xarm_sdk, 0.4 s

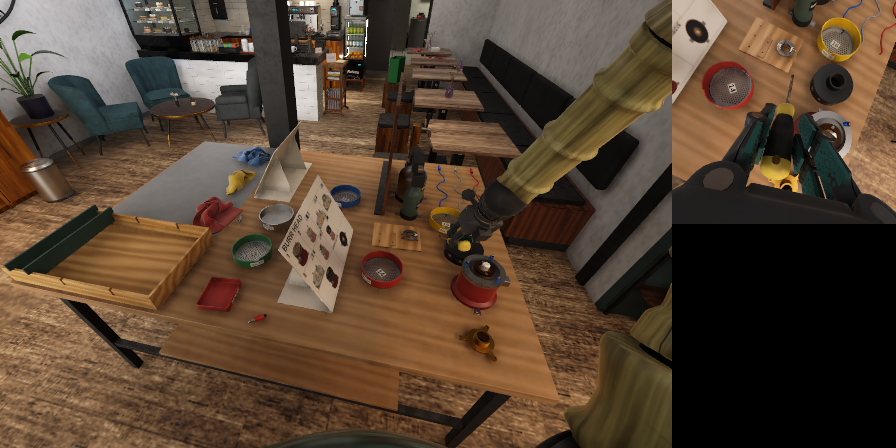R 603 -529 271, 41 -9 -91, -29 -96 -3, 32. Base. Head -16 40. Camera 131 -24 818, 74 -21 -64, -27 -96 0
arm.set_servo_cartesian([602.9, -529.3, 270.9, -177.8, -25.0, -17.7])
arm.set_gripper_position(246)
base.move(0.0, 0.0, 0.0)
head.move(-15.9, 40.0)

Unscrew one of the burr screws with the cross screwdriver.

arm.set_servo_cartesian([594.2, -562.8, 309.5, -178.0, -9.0, -18.6])
arm.set_gripper_position(2)
